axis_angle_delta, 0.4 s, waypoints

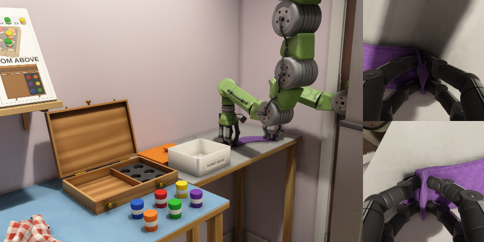R 454 -33 18, 4 6 -100, 55 83 8, 4, tips 19 -10 148, 18 10 148, -18 9 148, -18 -10 148. L 463 201 17, 2 -5 -100, -38 92 -6, 4, tips 19 6 148, 18 -13 147, -18 -10 147, -18 7 148. Base. Camera -759 970 473, 89 -39 -24, -41 -91 -3

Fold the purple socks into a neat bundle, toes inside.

right position: 0.2 0.5 1.1; rotation: -0.24 0.29 0.93 1.6; gripper: 0.0; thumb: 0.0 2.3 -1.2; index: 0.0 -3.0 -1.7; middle: 0.0 -3.0 -1.9; ring: 0.0 3.1 -1.8
left position: 0.0 0.0 -0.5; rotation: 0.24 0.97 0.03 0.4; gripper: 0.0; thumb: 0.0 -2.9 -1.9; index: 0.0 3.8 -2.4; middle: 0.0 3.8 -2.7; ring: 0.0 -4.0 -3.0
base: 0.0 0.0 0.0
